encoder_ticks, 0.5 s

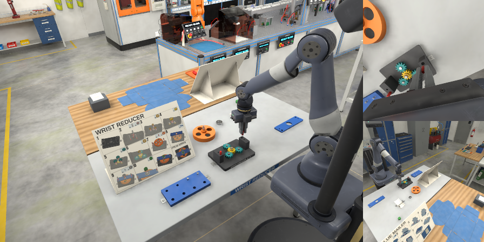R joints -17 24 104 0 52 31, 407 109 109, -1 -1 -100, -24 -97 1, 9. Torso joints 526. Base. Camera -298 797 834, 74 -37 -56, -49 -87 -8
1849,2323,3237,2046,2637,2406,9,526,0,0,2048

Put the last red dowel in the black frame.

1846,2362,3253,2040,2577,2414,0,526,0,0,2048
